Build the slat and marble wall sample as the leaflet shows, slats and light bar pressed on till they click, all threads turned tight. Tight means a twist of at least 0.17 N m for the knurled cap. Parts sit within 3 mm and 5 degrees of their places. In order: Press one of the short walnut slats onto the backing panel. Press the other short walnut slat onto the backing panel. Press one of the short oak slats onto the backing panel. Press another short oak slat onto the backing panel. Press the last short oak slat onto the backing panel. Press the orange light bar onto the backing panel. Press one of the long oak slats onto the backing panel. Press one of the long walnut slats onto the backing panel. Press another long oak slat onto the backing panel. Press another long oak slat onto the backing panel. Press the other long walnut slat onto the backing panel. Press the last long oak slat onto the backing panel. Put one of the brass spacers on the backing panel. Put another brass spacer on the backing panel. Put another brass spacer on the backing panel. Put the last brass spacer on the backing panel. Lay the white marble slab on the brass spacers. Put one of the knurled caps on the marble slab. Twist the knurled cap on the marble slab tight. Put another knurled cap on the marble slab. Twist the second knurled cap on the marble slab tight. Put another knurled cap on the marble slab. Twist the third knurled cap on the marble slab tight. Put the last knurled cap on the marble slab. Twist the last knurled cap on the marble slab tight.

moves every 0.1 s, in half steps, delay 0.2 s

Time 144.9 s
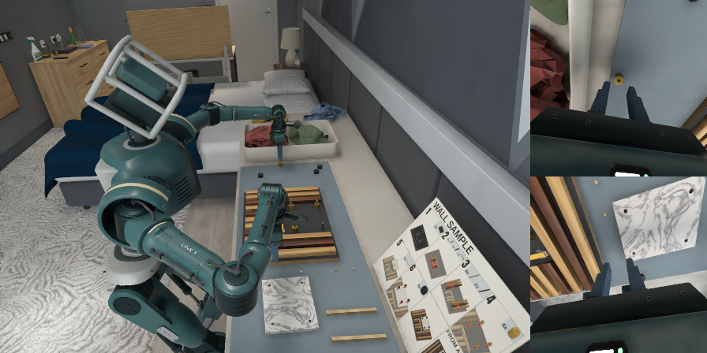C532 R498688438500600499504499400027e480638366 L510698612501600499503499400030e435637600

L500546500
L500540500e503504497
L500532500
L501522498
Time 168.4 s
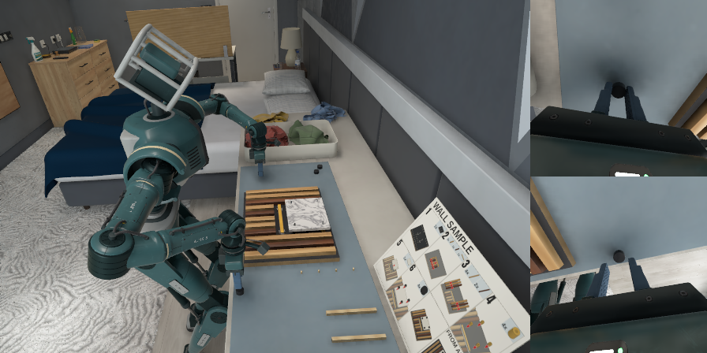C532 R471701426499600500503500400035e415626381 L487706589500600500506500400023e437642645

L540456408500440500500
L541466403500438500500
L543474405500436500500
L543478405500436500500
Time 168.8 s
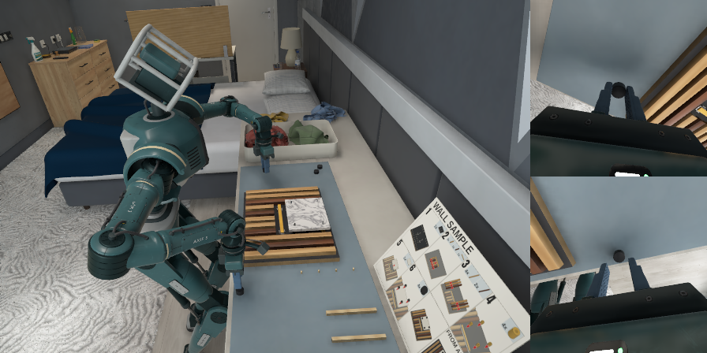C532 R471701426499600500503500400035e414626381 L494694573500600500542500409023e454645637

L542484402500434500500
L542488402500434500500
L544492400498434499500
L544498400500434497500
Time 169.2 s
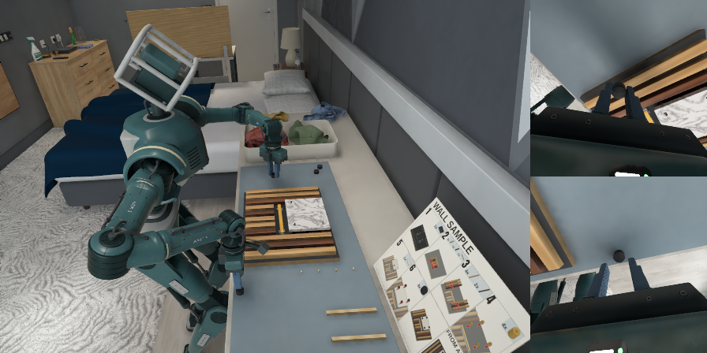C532 R471701426499600500503500400035e415626381 L503689552499600500579501438023e472648619

L543502405500436497500
L537510414500442500500
L532520430498452499500
L521528454498468499500
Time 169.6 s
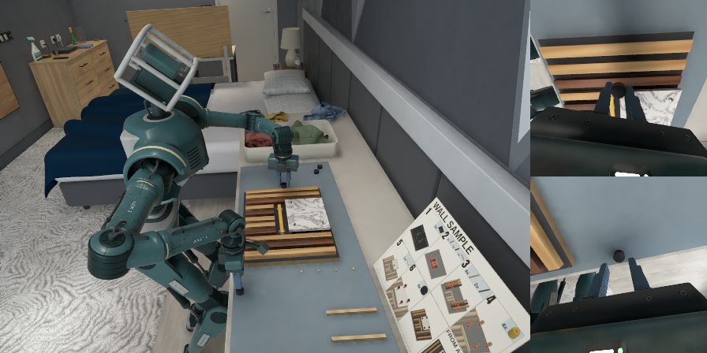C532 R471701426499600500503500400035e415626381 L512689531499600500598501482023e483649599

L512530476498482499500
L505522491
hold
hold
